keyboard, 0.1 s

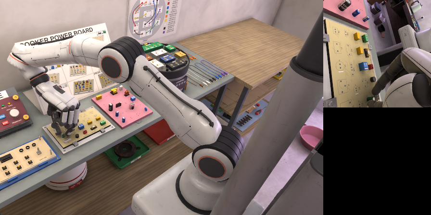R -263 747 696, -1 92 -38, 100 -2 -8, 3, tips 22 49 176, 23 84 178, 9 62 100, -14 59 90, -30 56 82. Base. Camera 780, 9 64 77, 99 -15 0

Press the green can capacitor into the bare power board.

> r1 middle 0 0 1 ring 0 0 1
